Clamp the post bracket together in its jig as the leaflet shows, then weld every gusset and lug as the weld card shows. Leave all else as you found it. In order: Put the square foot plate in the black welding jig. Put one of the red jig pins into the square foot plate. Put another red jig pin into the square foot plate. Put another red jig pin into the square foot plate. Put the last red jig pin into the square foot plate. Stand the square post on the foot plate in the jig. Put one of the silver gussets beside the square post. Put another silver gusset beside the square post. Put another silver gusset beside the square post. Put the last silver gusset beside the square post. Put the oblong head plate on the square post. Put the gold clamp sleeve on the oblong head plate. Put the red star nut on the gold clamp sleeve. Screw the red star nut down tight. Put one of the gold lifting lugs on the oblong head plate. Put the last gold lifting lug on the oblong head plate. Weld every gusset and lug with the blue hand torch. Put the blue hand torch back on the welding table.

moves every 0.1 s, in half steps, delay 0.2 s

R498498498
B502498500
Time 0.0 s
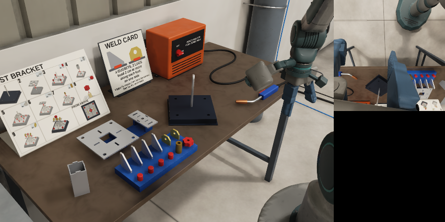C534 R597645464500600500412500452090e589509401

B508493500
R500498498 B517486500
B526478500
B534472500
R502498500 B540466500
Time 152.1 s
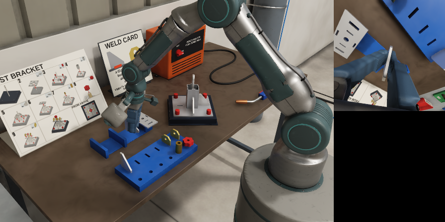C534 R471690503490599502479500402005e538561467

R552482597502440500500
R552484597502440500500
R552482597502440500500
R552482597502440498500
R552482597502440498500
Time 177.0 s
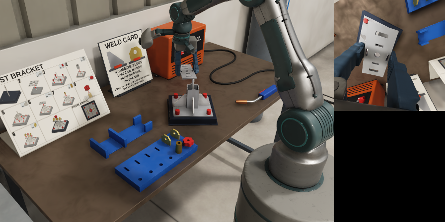C534 R516658554499600500401499486058e566552483

R512516505502504498500
R504512498
R500506498
hold
hold
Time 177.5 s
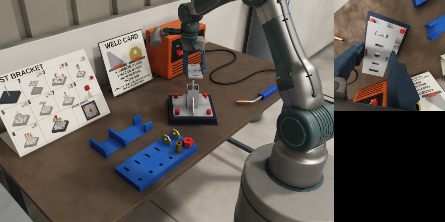C534 R525660560500600500400500498058e568553486

hold
hold
hold
hold
R500496496
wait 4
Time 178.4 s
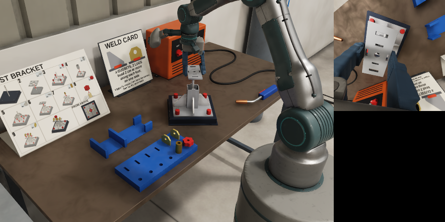C534 R525661560500600500400500498058e568553486

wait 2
R500502498
R500510498500502500500
R500522498
R502528498
R502540498
R502546498
R500544498
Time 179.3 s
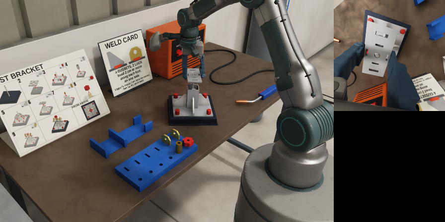C534 R524665560500600500400500499058e567555488

R500530498
R502514498
hold
hold
hold
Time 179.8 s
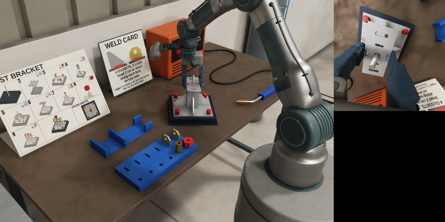C534 R524675560500600500400500499058e565558491

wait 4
R500500498
R500506498
R500508498
R500508498
hold
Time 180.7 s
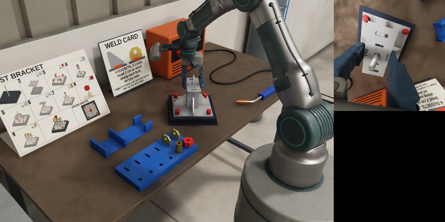C534 R524676560500600500400500499058e565559491

hold
hold
R502498498500500500510
R502498498500500500509
hold
hold
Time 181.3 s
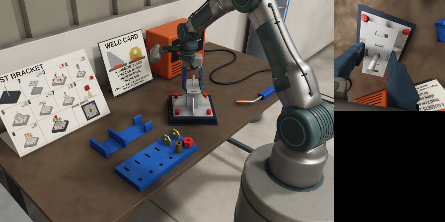C534 R524678560500600500400500499058e564559492

R500498498
R498498498
R496498498
hold
hold
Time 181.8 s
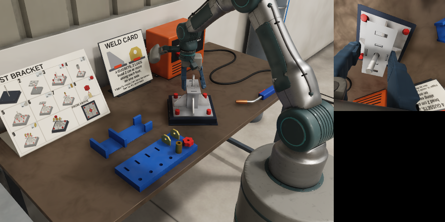C534 R524678560500600500400500499067e564559492

hold
R502486498
R502472498
R502452498
R500436498
R498426492
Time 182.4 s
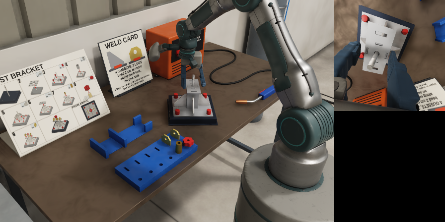C534 R524675560500600500400500499067e564559491

R497428480500502500500
R495444458500506500500
R490464433498510500468
R485492409498514500500
R482512395500516500500
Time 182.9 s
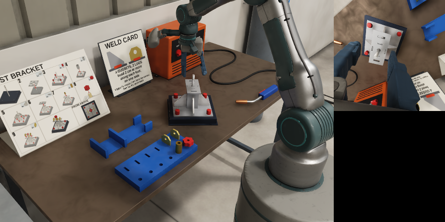C534 R523659554500600500400500502067e568552483

R483530389500516500500
R483538391500516500500
R482544395498518500500
R482546395498518500500
R484546395498516500500
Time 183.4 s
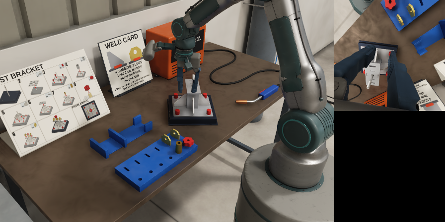C534 R518665527500600501401500516035e569545470

R484544393500516500500
R484542393500516500500
R484542395498516502500
R486540405498514502500
R489538421498512500500
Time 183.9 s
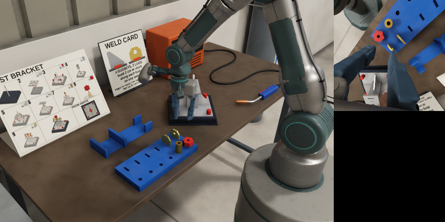C534 R513677500501600501405500531035e565543461

R493536445498508500500
R498534470
R501526488500502502500
R502516496
R502506498
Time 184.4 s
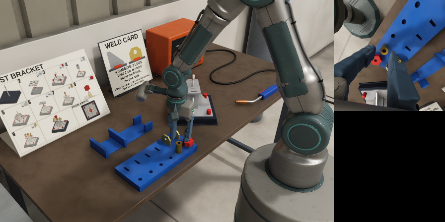C534 R510687485501600500408501539035e558545457

hold
hold
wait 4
R504498502
hold
hold
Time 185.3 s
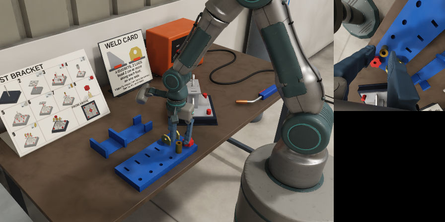C534 R510689485500600500408500539035e556546458

hold
R502508498
R504520498
R504532498
R506536498
R506528498
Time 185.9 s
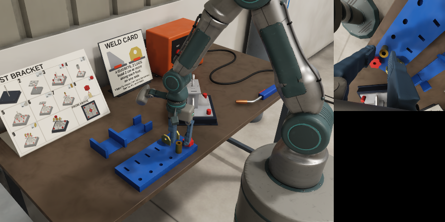C534 R510691485500600500408500539035e555547459

R506516498
hold
hold
hold
R502498500500500500465
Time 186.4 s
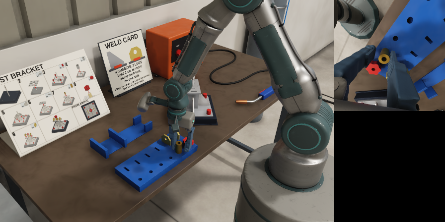C534 R511698485500600500408500539035e551550461

hold
hold
hold
hold
hold
hold
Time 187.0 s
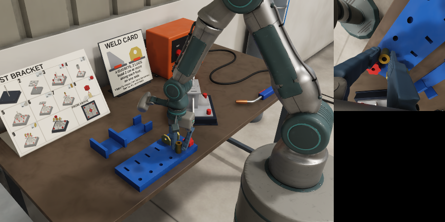C534 R511698485500600500408500539023e551550461

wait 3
R504488500
R504476502
R507458516
R510444535
R516436559
R521436579
R522438594
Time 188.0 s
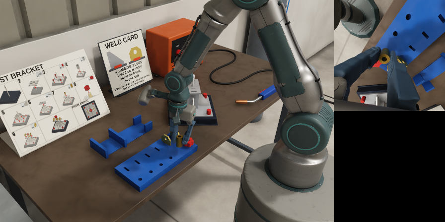C534 R512690488500600500408500539023e556546460

R524442598
R526442600
R526442602
R524442602
R524444600
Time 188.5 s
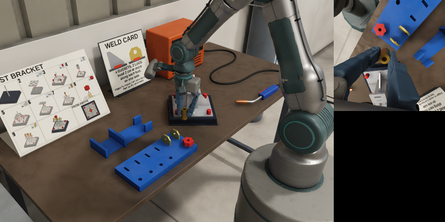C534 R517677509500600499408500539023e566544465

R524442600
R526442600
R526442600
R524444600
R523454590
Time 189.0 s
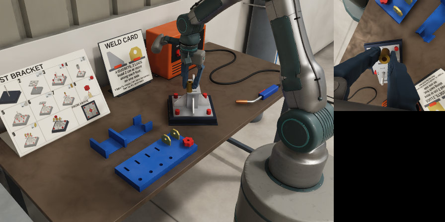C534 R523662536500600500408500539023e571545473

R519466577
R513488553
R508504531
R503516510
R502512502
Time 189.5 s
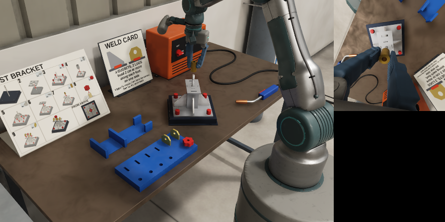C534 R529651560500600499408500539023e571550483

R500508496
hold
hold
hold
hold
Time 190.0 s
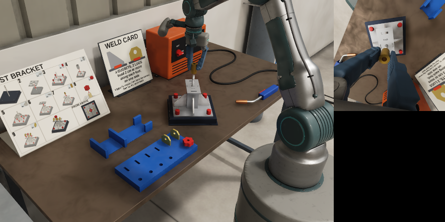C534 R529654561500600500408500539023e571551485

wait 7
R500502498
R500510498
R500516498
R502520498
R502530498
R502540498
